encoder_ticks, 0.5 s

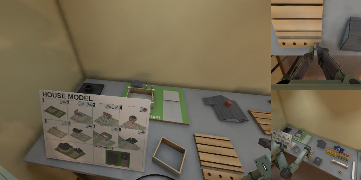R joints 111 95 -82 125 -81 93 -2, 485 -290 821, 0 0 -100, 28 -96 0, 9. Torso joints 582. Base. Camera 231 36 1318, 67 31 -67, 42 -91 0
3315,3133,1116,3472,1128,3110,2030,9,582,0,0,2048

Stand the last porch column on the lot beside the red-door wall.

3314,3142,1132,3469,1145,3118,2032,0,581,0,0,2048
